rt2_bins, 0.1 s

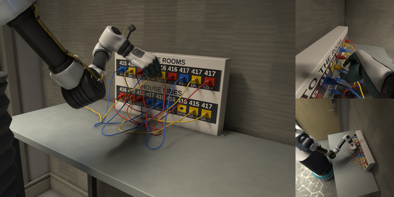R 435 -557 1060, 41 -42 -81, -63 -77 8, 11, tips 15 28 124, 15 65 125, 7 43 74, -10 40 66, -21 40 59. Base. Camera -527 -507 1219, 97 -2 -26, -2 -100 3

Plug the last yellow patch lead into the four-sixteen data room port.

0 128 128 128 128 128 128 238 128 133 128 128 124 128 128 128 128 128 128 128 128 128 128 128 128 128
